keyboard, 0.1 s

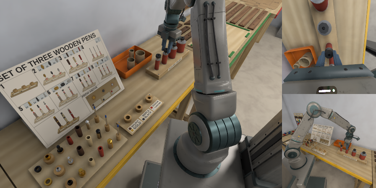R 160 517 809, 0 100 0, 71 0 -70, 25. Base. Camera 1495, 4 73 68, 100 -5 0

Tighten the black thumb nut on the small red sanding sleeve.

> e13 x25
